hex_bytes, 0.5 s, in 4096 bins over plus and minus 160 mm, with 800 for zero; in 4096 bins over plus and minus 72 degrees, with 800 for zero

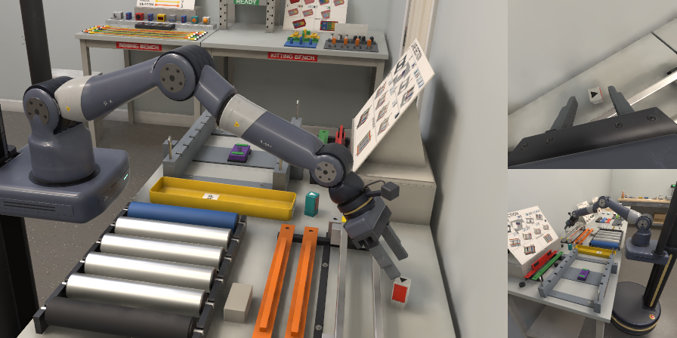R 286 575 851, 58 76 -28, -43 0 -90, 60. Base. Camera 666, 1 42 91, 100 -3 0

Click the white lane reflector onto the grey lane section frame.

7A28148EF7D27F58249C5800800800
